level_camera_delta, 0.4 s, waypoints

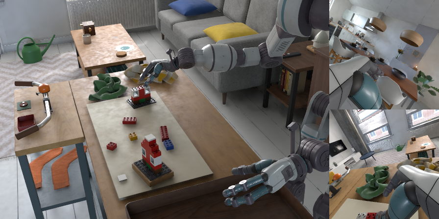R -142 917 1816, -71 62 -34, -40 4 92, 26, tips 21 26 153, 22 90 155, 9 54 92. L 161 743 824, -90 39 19, 29 22 93, 119, tips 21 14 152, 30 -130 154, 6 -130 154. Base. Camera 1030, -2 52 86, 100 4 0

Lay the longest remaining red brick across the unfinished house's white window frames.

R494487496502500500499t499501499i500500500m500500500 L500499500t500500500 B500500500
